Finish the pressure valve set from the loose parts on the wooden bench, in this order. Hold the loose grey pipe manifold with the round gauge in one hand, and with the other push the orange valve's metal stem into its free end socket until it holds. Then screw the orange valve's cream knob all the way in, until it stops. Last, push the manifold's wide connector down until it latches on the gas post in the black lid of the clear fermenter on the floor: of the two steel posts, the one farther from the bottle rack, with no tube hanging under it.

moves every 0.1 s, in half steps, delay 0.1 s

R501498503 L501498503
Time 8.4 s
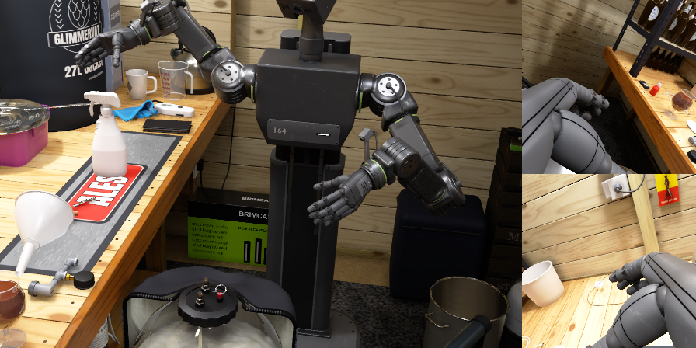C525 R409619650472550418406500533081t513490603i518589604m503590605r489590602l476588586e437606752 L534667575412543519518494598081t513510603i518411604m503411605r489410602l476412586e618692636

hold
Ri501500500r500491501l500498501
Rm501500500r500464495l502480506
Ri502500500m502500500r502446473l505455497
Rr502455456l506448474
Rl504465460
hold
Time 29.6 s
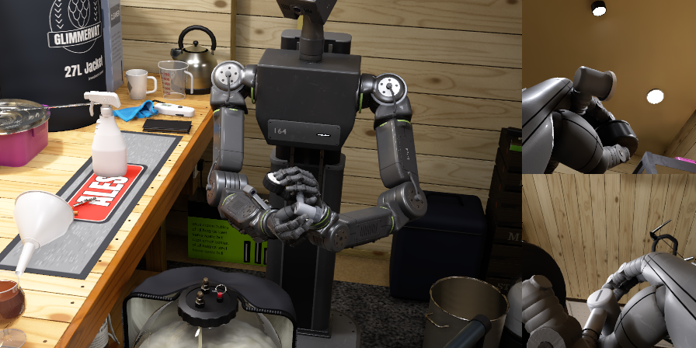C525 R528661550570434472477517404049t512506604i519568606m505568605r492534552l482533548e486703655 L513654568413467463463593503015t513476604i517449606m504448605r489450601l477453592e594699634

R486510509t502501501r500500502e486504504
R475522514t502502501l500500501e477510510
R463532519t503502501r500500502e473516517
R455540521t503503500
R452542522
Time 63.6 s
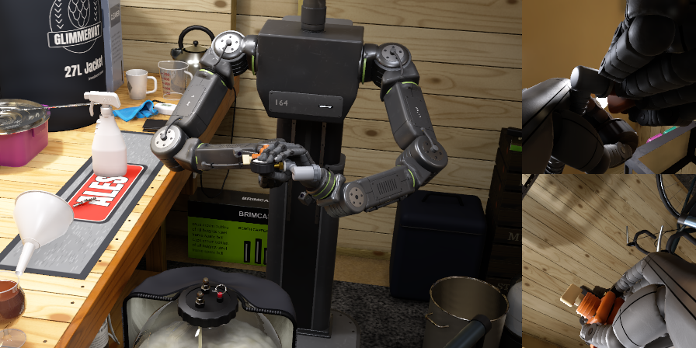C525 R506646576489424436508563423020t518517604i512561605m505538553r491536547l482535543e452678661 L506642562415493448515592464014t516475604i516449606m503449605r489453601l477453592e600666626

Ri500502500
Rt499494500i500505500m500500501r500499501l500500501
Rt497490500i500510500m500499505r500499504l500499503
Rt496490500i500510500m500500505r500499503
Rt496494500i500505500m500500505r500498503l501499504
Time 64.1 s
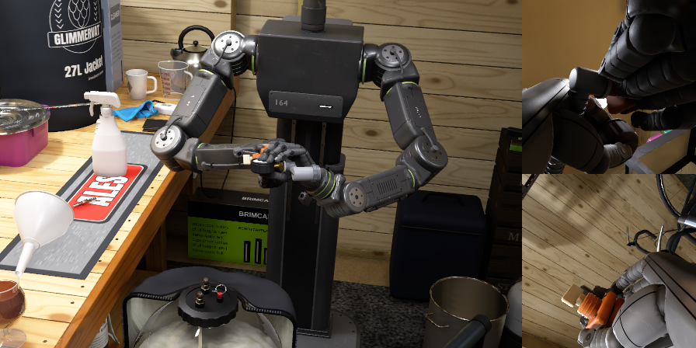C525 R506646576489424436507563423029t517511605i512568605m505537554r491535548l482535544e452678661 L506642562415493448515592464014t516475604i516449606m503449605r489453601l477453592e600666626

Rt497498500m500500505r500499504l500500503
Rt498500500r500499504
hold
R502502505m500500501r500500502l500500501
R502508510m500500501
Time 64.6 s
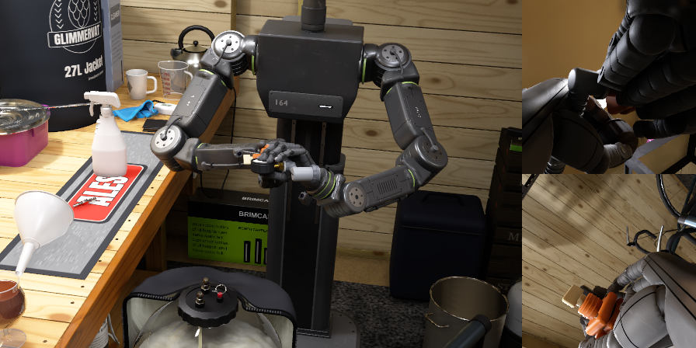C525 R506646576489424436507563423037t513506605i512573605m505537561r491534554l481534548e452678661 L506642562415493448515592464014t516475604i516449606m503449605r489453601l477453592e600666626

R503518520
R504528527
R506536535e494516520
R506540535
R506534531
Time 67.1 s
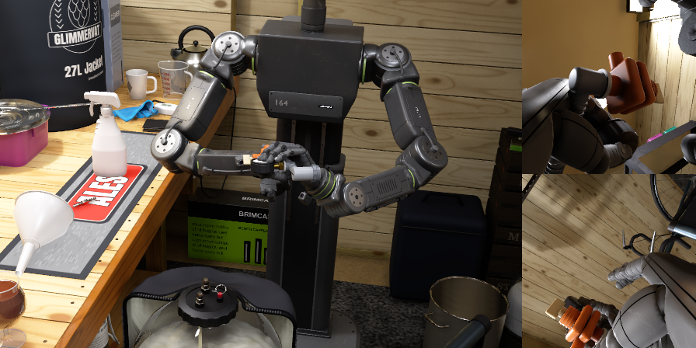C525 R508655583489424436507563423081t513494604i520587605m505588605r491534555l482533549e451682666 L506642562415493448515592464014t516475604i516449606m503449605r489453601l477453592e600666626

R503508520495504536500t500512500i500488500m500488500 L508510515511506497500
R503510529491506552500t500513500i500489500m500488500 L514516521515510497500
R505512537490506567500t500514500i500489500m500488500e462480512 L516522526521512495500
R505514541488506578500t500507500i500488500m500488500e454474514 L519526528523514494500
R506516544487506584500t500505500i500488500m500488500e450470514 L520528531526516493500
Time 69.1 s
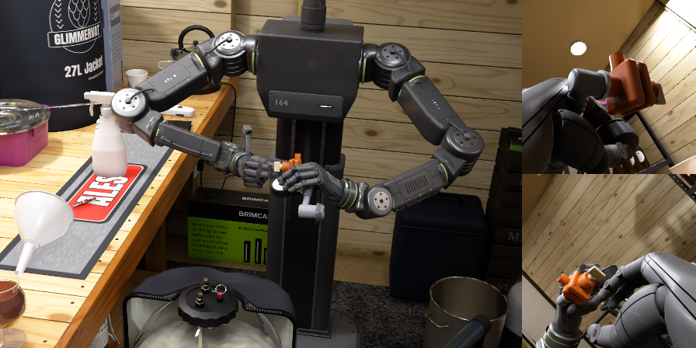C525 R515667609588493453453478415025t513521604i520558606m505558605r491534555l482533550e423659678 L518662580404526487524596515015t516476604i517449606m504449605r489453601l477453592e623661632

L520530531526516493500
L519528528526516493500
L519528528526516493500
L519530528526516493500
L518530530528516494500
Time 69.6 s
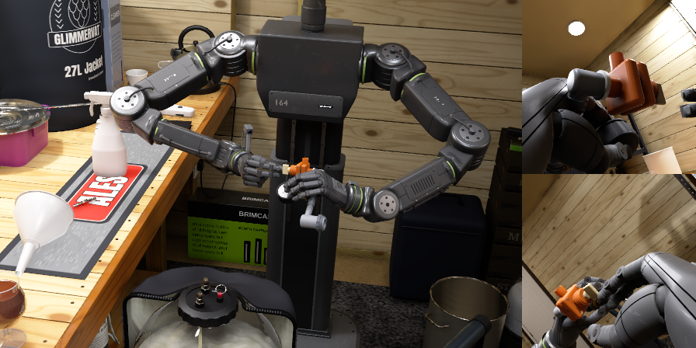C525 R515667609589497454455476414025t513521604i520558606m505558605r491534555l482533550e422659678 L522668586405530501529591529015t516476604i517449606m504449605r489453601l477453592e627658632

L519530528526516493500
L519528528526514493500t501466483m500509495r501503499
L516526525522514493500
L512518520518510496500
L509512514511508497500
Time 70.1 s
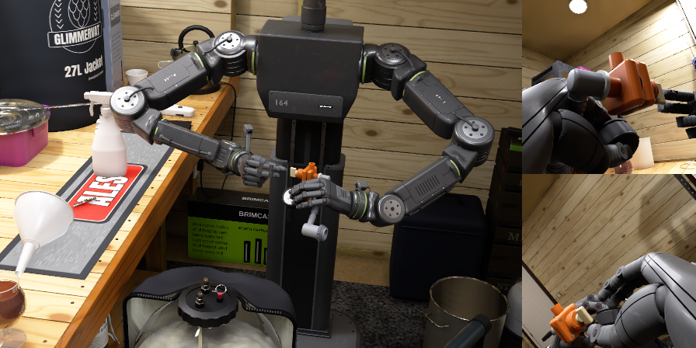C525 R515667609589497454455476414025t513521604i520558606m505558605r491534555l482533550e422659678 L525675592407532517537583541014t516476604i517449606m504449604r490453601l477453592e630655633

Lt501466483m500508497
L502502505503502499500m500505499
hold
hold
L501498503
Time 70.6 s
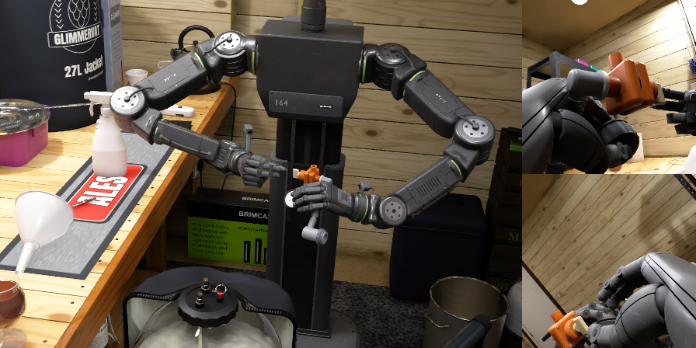C525 R515667609589497454455476414025t513521604i520558606m505558605r491534555l482533550e422659678 L526676593408532521539581544013t516476604i517449606m504451603r490453601l477453592e630655633

hold
R504498502
R516498499499506502500
R529496497498510504500 Lt502466483i500523489m500504499r500504499
R539496491498510504500
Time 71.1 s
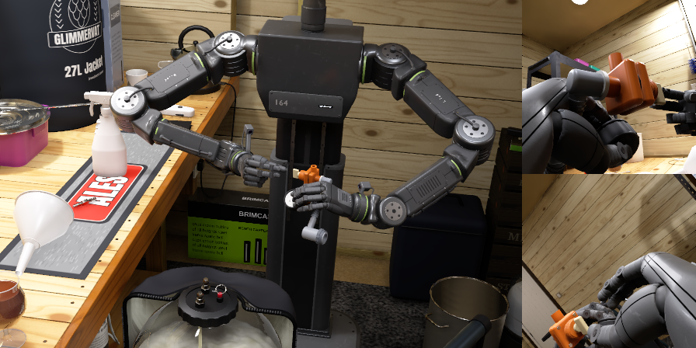C525 R516667609588497453454476415025t513521604i520558606m505558605r491534555l482533550e423659678 L526676593408532521539581544013t516476604i517449606m504451603r490453601l477453592e630655633

R541496486
R537498486499504502500
R529498488 Lm500503500r501504498
R519498494
R510498498
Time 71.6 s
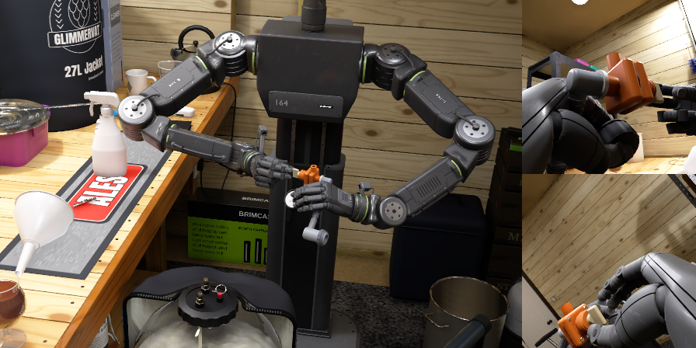C525 R523667606586498449451474417025t513521604i520558606m505558605r491534555l482533550e429663671 L526676593408532521538581544013t517476604i516449606m504452603r490454601l477453592e630655633

hold
Rt500503500i500495500m500496500
Rt500505500i500494500m500495500
Ri500494500m500495500
Rt500504500i500494500m500495500
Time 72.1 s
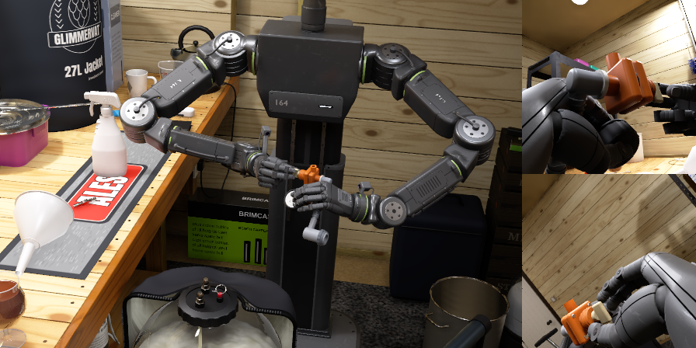C525 R524667606586498449451474417020t513523604i520555606m505555605r491534555l482533550e429663671 L526676593408532521538581544013t517476604i516449606m503452603r490454601l477453592e630655633

Rt500504500i500494500m500495500 Lt500465483m500501500r500503499
Rt500504500i500499500m500495500
Rt500504500i500500499m500495500
Rt500504500m500495500
Rt500504500m500494500
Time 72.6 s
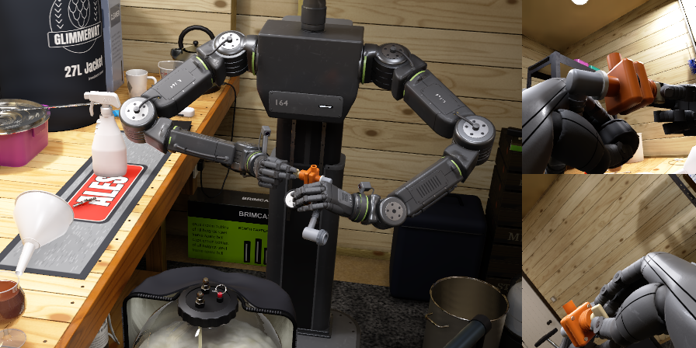C525 R524667606586498449451474417008t513529604i520551606m505548606r491534555l482533550e429663671 L526676593408532521538581544013t517476604i516449606m503451603r490454602l477453592e630655633

Rt500504500
Rt500502499i500499500m500499499
Rt501512495i499494498m499495496r500500499l500500499 Lr501505498
Rt502521490i498490496m499490493r500500497l500500498
Rt503525488i498487495m499487493l501500498
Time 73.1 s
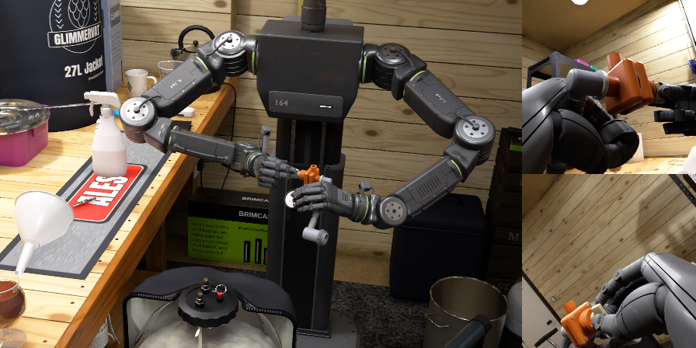C525 R524667606586498449451474417002t513533604i520550605m505544605r492533555l482533549e429663671 L526676593408532521538581544013t517476604i516449606m503451603r490454601l477453592e630655633

Rt502523489l501500498
R502498501r500500498l501501498
R502498501494500503500i498489496r500500498
R502498501481500510500r500500498l500500498
R502500501461502522500r500500498l500500498e506502494
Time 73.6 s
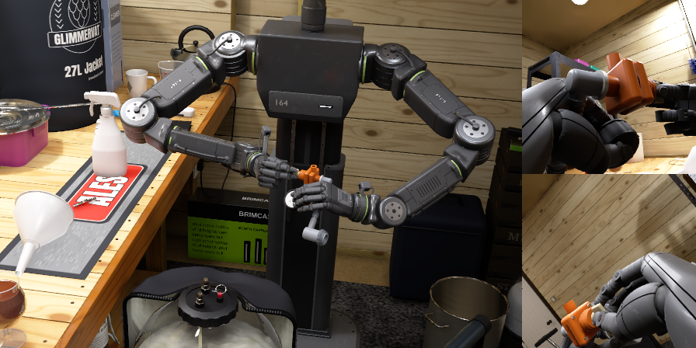C525 R524667606586498449451473417000t514534604i520549605m504543605r492534551l483534546e430663670 L526676593408532521538581544013t517476604i516449606m503452603r490454601l477453592e630655633

R502500501431502540500 Lm500500501
R502498501405502556500r500500498l500500498
R501498503387502569500e510488476
R503500504378502573500
R502500505374502576500
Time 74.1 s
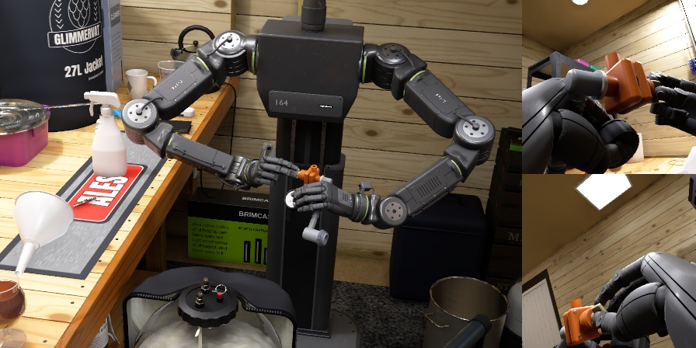C525 R524667605586498449465424445000t514534604i520548605m504543605r492533549l482533544e431662668 L526676593408532521538581544013t517476604i516449606m503451603r490454601l477453592e630655633

R503502504374502576500m500489493r500501499l500501499e512462461
R503502504373502578500
R501500503373502578500e508442459
R501500503371502577500
R501500503372502575500
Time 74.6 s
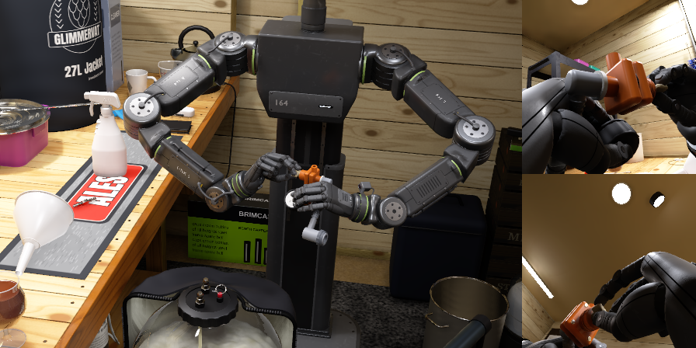C525 R524667606586498449511403522000t514534604i520549605m502543604r492534548l482534543e432654661 L526676593408532521538581544013t517476604i516449606m503451603r490454602l477453592e630655633

R499498502372502575500t500523489r500501499l500501500e495422475
R499498502374502576500
R500498500373502578500
R500498500373502578500
R500496500371502577500e486408501 Lm500499502
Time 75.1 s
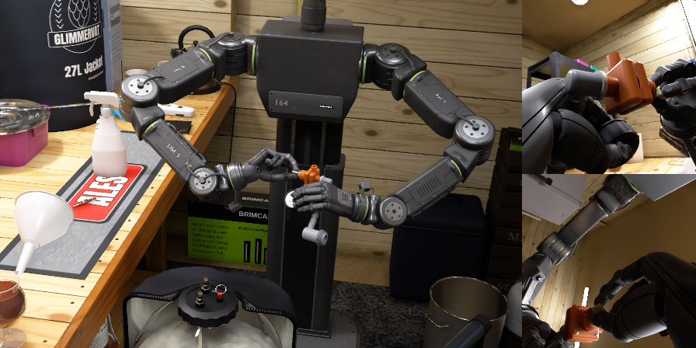C525 R524667606586498449545456578000t513534604i520549605m502543604r492535547l482535543e431643658 L526676593408532521538581544013t517476604i516449606m503451603r490454602l477453592e630655633

R499496502381502571500
R499496502408502553500
R499496502441500534500i497489495m502489493r499501500
R499496502474500516500
R499498502495500504500t499515493i498492497m502491495r500501500
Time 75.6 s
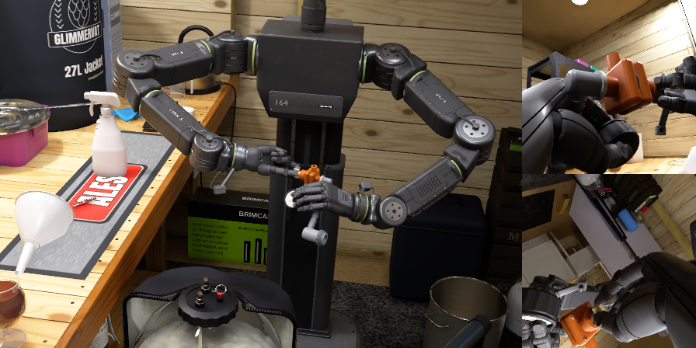C525 R524667606586497449548538579000t513534604i520549605m504543605r492535547l482535543e428628660 L526676593408532521538581544013t517476604i516449606m503451604r490454602l477453592e630655633

R499500502505500498500t499504499i501498500m498497499r501500500
Rt498499500i501501501m495500500r501499500
Rt498499500i501502500m495501500r500499500
Rt499499500i500503500m498501500
Rt499498500i500503500m499502500 Lt499466483r501506497
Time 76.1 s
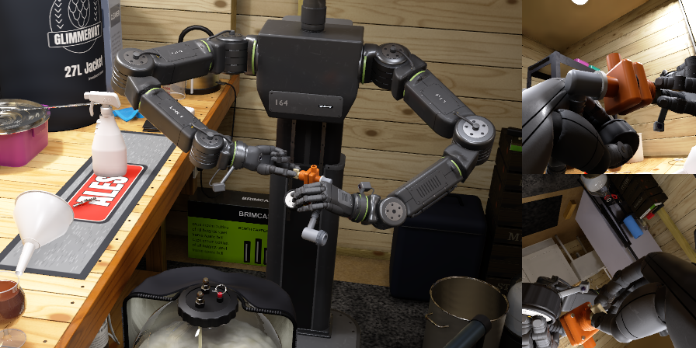C525 R524667606586498449548537579003t514532604i520550605m502544605r492535547l482535543e428628660 L526676593408532521538581544013t517476604i516449606m503451604r490454602l477453592e630655633

Rt499492500i500507500m500509500r500500502l500498502
Rt499491500i500505500m501509500r500499503l500499502
Rt499494500i500503500m502508500r500499506l501498505
Rl501499503
R497498505t500497500i500502500m502505500l500500502
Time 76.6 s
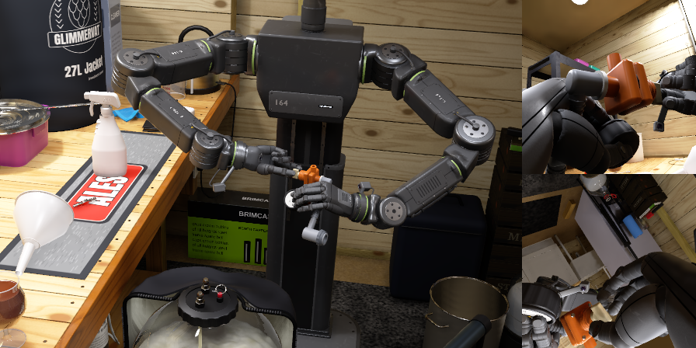C525 R524667606586498449548537580019t513523604i520556605m503553605r492534550l482534545e428629660 L526676593408532521538581544013t517476604i516449606m503451604r490454601l477453592e630655633

R491498509m502504500r500500502l500500501
R484498514r500500502l500499502
R477500517505500496500
R475500518520500488500l500500501
R481500515555498468500l500500501 Lm500498502r500505497
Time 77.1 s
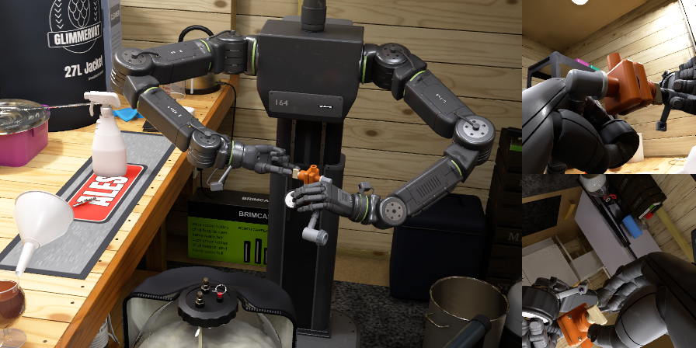C525 R522667607586498449548536580025t512521604i520558605m505558605r492534555l482532549e426629662 L526676593408532521538581544013t517476604i516449606m503451604r490454601l477453592e630655633

R488498510589498447500e508552493
R495498504612496433500
R499498502624498423500
R500498500628498421500
R500498500631498420500e517584502
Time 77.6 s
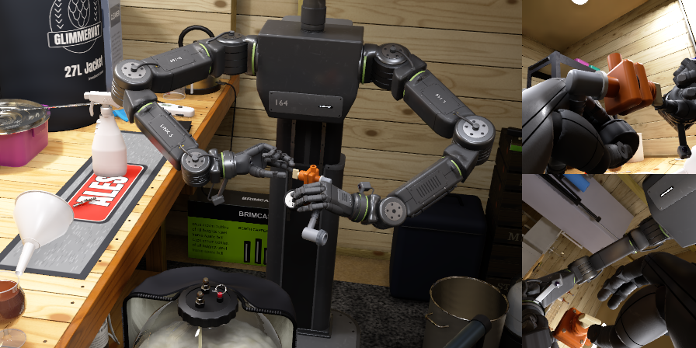C525 R520667609586499449549477584025t512521604i520558605m505558605r492534555l482532550e427638661 L526676593408532521538581544013t517476604i516449606m503451604r490454601l477453592e630655633

R499498502632498418500
R499500502633498419500e509570516
R499500502633498419500
R499500502632498418500
R499500502631498420500e496550534
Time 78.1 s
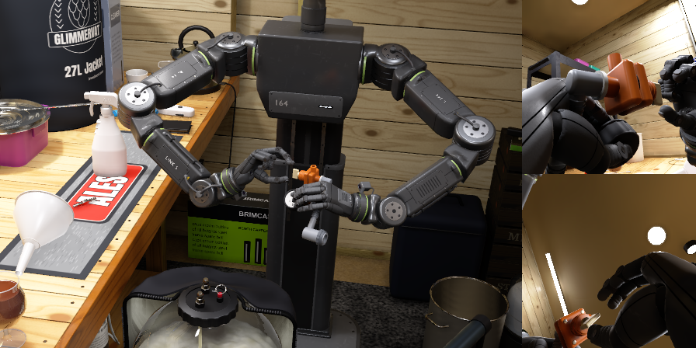C525 R520667608586499449511403521025t512521604i520558605m505558605r492534555l482532550e429654665 L526676593408532521538581544013t517476604i516449606m503451604r490454601l477453592e630655633

R499500502631498420500
R501500503632498421500e490528531
R501500503632496421500
R502502505632496421500
R502502505620496428500e489498517
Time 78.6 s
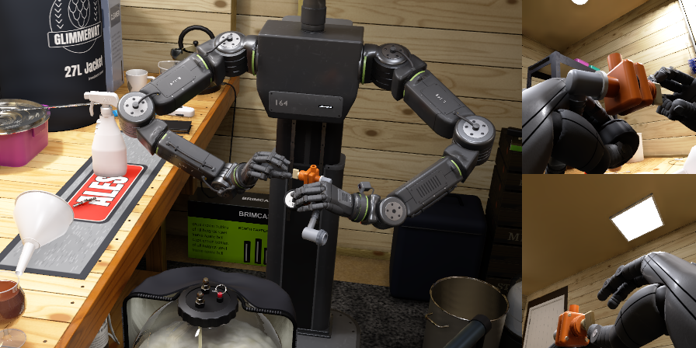C525 R519667608586498449463428441025t512521604i520558605m505558605r492534555l482532550e427660671 L526676593408532521538581544013t517476604i516449606m503451604r490454601l477453592e630655633

R502502508586498448500 Lt499465482i501524488m500497502
hold
R503500504522500489500
R501500503
hold
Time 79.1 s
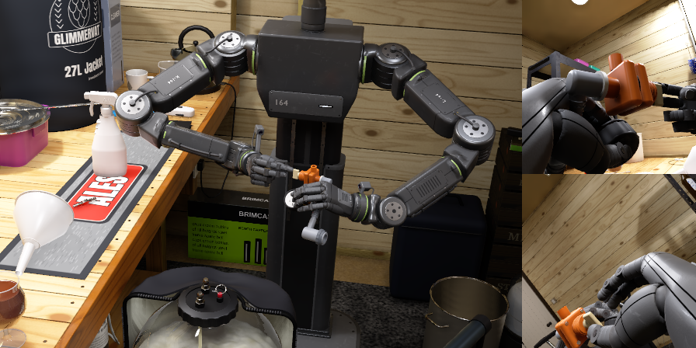C525 R520667608586498449450474417025t512521604i520558605m505558605r492534555l482532550e426659672 L526676593408532521538581544013t516476604i516449606m503451604r490454601l477453592e630655633

hold
R511500497498500499500
R518500491496502498500
R525500486
R525500486
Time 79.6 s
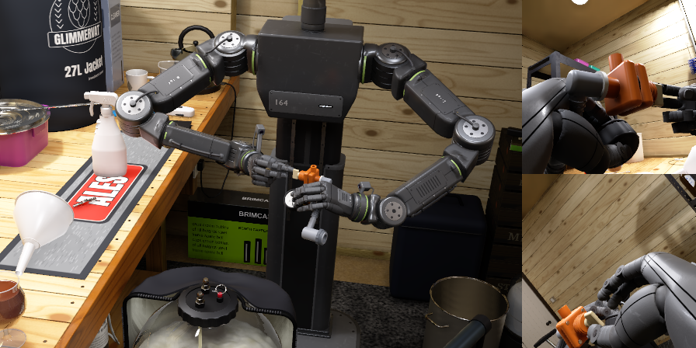C525 R521667608586498449450474417025t512521604i520558605m505558605r492534555l482532550e427660671 L526676593408532521538581544013t516476604i516449606m503451604r490454601l477453592e630655633

R518498491497500501500
hold
hold
Rt500502500i499498500m500498500
Rt500504500i499496500m500496500
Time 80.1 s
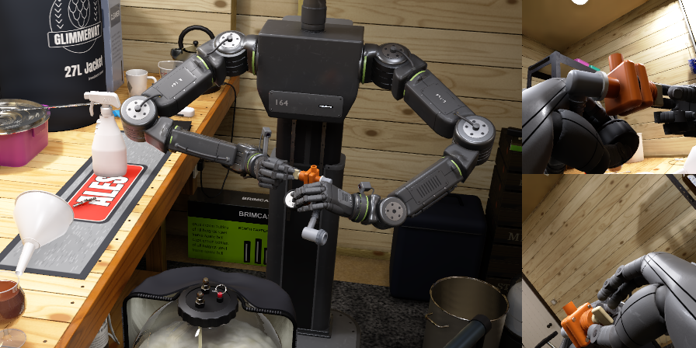C525 R524667606586497449450473418025t512521604i520558605m505558605r492534555l482532550e430661669 L526676593408532521538581544013t516476604i516449606m503451604r490454601l477453592e630655633

Rt500504500i500496500m500496500
Rt500504500i500496500m500495500
Rt500504500i500496500m500495500
Ri500496500m500495500
Rt500504500i500495500m500495500 Lt501465482m500497503
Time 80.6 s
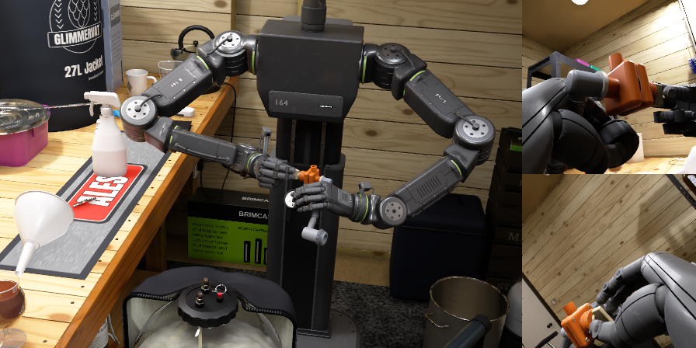C525 R524667606586497449450473418013t513526604i520552605m505552605r492534555l482532550e430661669 L526676593408532521538581544013t516476604i516449606m503451604r490454601l477453592e630655633

Rt500504500i500495500m500495500
Rt500504500i500495500m500495500
Rt500504500i500495500m500495500
Rt500504500i500499500m500495500 Lm500503498
Rt500504499i499497499m500498499
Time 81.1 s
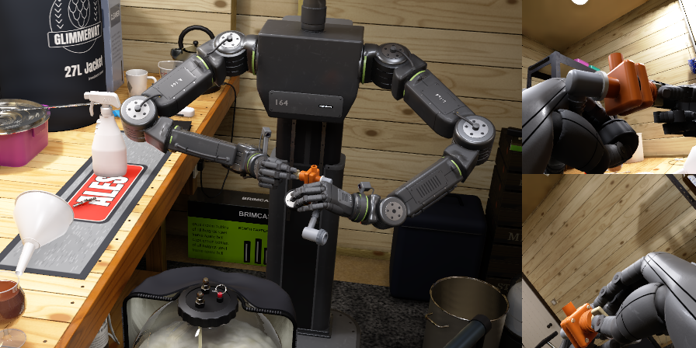C525 R524667606586497449450473418004t513530605i520547606m505545605r492534555l482532550e430661669 L526676593408532521538581544015t516475604i516449606m503448607r490453601l477453592e630655633

Rt501515494i498493497m500495496r500500498l501501499
Rt503523488i497488494m499490493l501500498
Rt503525488i497487494m499489493r500500497
R502500501i497486494m498488493l501500498
R504500502496500503500r500500498l501500498
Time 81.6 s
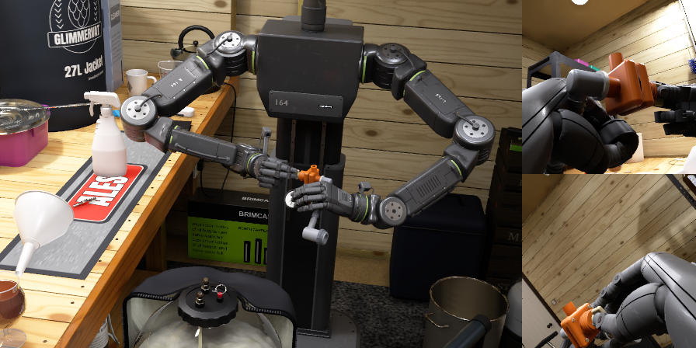C525 R524667606586497449450473418000t513533604i519546605m506544604r492534553l483533548e430661669 L526676593408532521538581544014t516476604i516449606m503449605r490454601l477453592e630655633

R504500502484500509500r500500498
R504498502466502521500m497489494r500500498l500500498
R502498501437502537500e507502490
R502498501410504554500r500500498l500500498
R501500503390504566500m502491495r500500498
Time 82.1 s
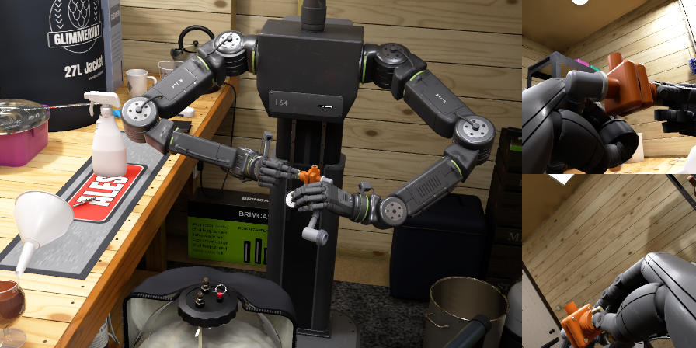C525 R524667606586497448452458423000t513532604i517546605m503542604r492534550l483533546e431662668 L526676593408532521538581544014t516476604i516449606m503449605r490454601l477453592e630655633

R501500503379504574500e513482471
R503502504376504577500t501525488r499501499l500501499
R503500504373504578500e512460461
R503500504373504578500t498525488
R501500503373504578500
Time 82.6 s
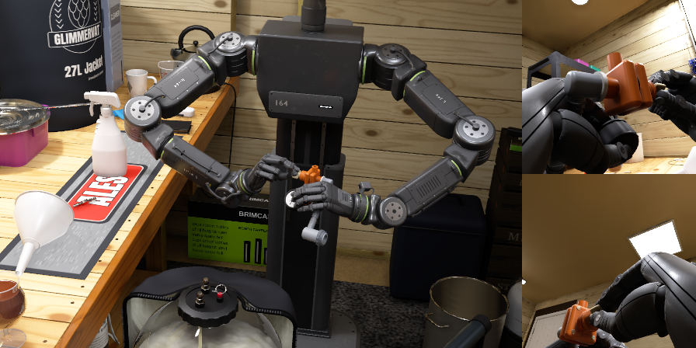C525 R524667606585497448489401488000t515532604i518545605m507542604r492534548l482534544e433657662 L526676593408532521538581544014t516476604i516449606m503449605r490454601l477453592e630655633

R501502503373504578500r500501499l500501499e504436466
R501500503373504578500
R499500502373504578500
R500498500373504578500
R500498500373504578500t497525488r500501499e490412488
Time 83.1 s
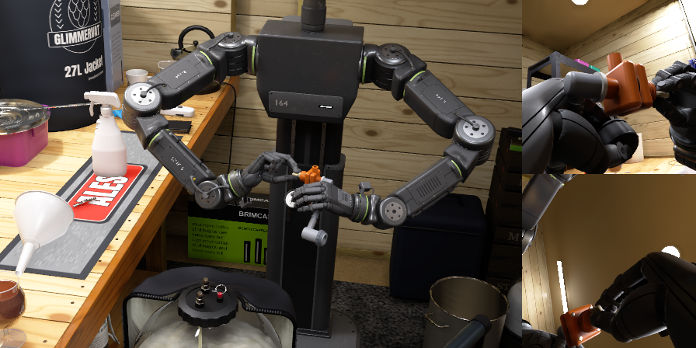C525 R525667606585497448532424557000t515532604i518545605m507543604r492535547l482535543e433648658 L526676593408532521538581544014t516476604i516449606m503449605r490454601l477453592e630655633

R500498500373504578500
R500498500373504578500
R498496499377504575500
R498496499403504560500
R498494499434502540500
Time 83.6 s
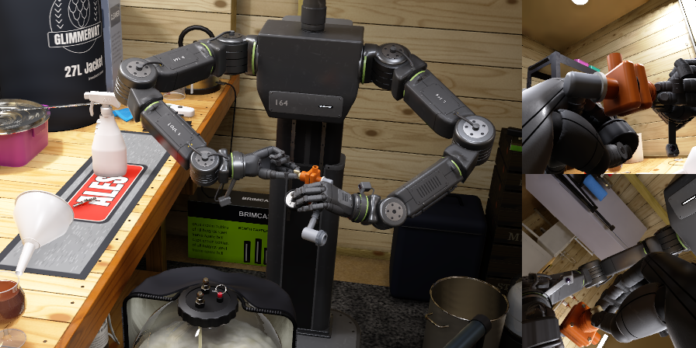C525 R525668606586497448551519584000t514532604i518545605m507543604r492536547l482535543e429630659 L526676593408532521538581544014t516476604i516449606m503449605r490454601l477453592e630655633

R499496502469502520500
R499498502493500505500t497519492i500490496m498492496
Rt499507498i500497499m499497499
Rt500499500i500501500m500501500 Lt501466483r501504498
R501498503t500499500i499502500
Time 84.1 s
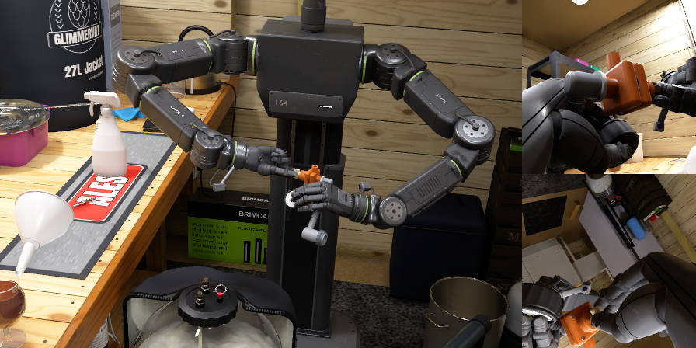C525 R524667606586497449548540578001t514531605i519546605m507543605r492536547l482535543e428627660 L526676593408532521539581544014t516475604i516449606m503449605r490454601l477453592e630655633

Rt500499500i499502500m500502500
Rt500498500i499502500m500502500
Rt500495500i499506500m501508500r500499501l500500501
Rt499492500i501508500m501511500r500497503l501498502
Rt499495500m500509500r500499505l500499504
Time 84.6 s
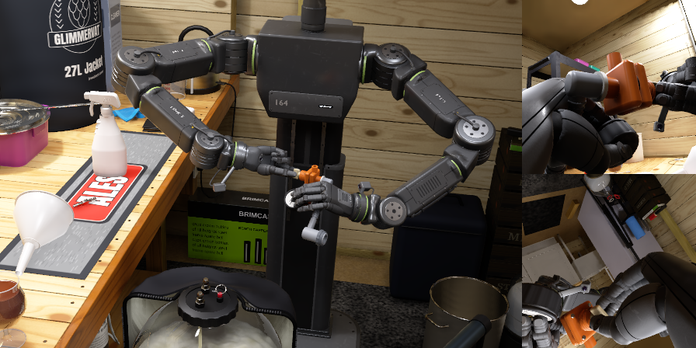C525 R524667606586497449548539578007t514528605i518549605m507547605r492536547l482535543e428627660 L526676593408532521538581544014t516476604i516449606m503449605r490453601l477453592e630655633

Rt499497500r500499504l500499503
Ri501501500m498501501
Ri501500500r500501503l500500503
R498498504t499498500i501502500m499502500r500500504 Lm501503499r500504498
R492498507t499497500r500501503
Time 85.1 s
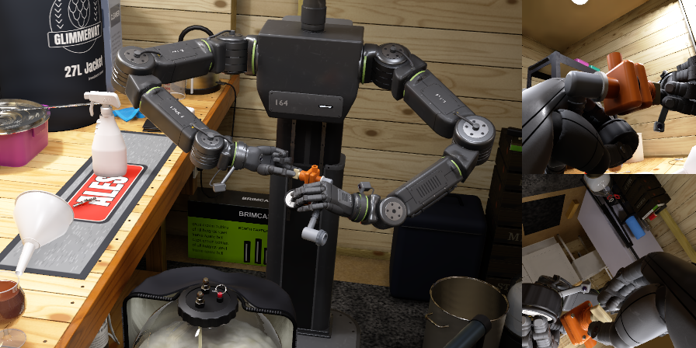C525 R524667606586497449548539578020t513523605i519556605m506556606r492534553l482533548e428627660 L526676593408532521538581544014t516476604i516449606m503449605r490453601l477453592e630655633

R485498512501500498500r500500502e494494508
R477500517506500497500i500501500r500500501l501500501
R475500518516500491500
R480500517546498472500
R488500510581498450500
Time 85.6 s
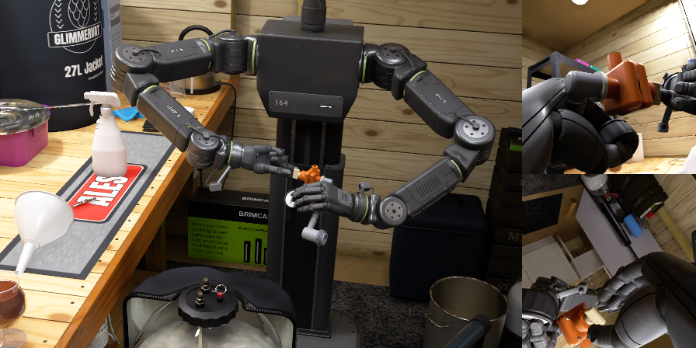C525 R521667608586497448549534580025t512520605i520558605m506558605r492534556l482533550e426627662 L526676593408532521538581544014t516476604i516449606m504449605r490453601l477453592e630655633

R494500506608496433500
R498500504623496425500e523586483
R499498502628494421500
R499498502629496419500
R499498502632496418500e516580504
